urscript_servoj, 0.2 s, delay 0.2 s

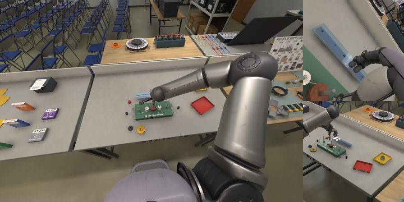R joints 124 29 37 118 55 47 -76, 497 -73 923, 1 -1 -100, 100 0 1, 52, tips 13 7 105, 20 72 105, 6 71 105, -8 34 56. Torso joints 789. Base. Head -8 55. Camera 121 -12 1451, 57 -8 -82, -14 -99 0
servoj([2.1727, 0.5131, 0.6526, 2.0600, 0.9557, 0.8164, -1.3241])
rq_move(90)
set_thumb([0.013, 0.007, 0.105])
set_index([0.020, 0.072, 0.105])
set_middle([0.006, 0.071, 0.105])
set_ring([-0.008, 0.034, 0.056])
set_torso([0.789])
set_base([0.000, 0.000, 0.0000])
set_head([-0.1380, 0.9595])

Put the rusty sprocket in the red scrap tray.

servoj([1.9687, 0.4965, 0.6372, 2.0387, 0.6994, 0.8590, -1.1411])
set_index([0.020, 0.071, 0.105])
set_middle([0.006, 0.072, 0.105])
set_base([0.000, 0.000, -0.0001])
set_head([-0.1366, 0.9576])
